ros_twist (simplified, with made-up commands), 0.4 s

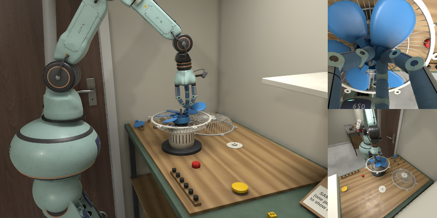R 458 -112 207, 6 -1 -100, -46 -89 -2, 5, tips 0 -21 146, 6 2 146, -5 2 146. Base. Camera 18 -1115 494, 31 91 -27, 94 -33 -3

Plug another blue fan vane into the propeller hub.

twist: {linear: {x: 0.001, y: -0.010, z: -0.032}, angular: {x: 0.01, y: 0.00, z: -0.07}}
gripper: {position: 0.010}
thumb: {thumb_x: 0.000, thumb_y: 0.000, thumb_z: 0.000}
index: {index_x: 0.000, index_y: 0.000, index_z: 0.000}
middle: {middle_x: 0.000, middle_y: 0.000, middle_z: 0.000}
cmd_vel: {linear: {x: 0.000, y: 0.000}, angular: {z: 0.000}}
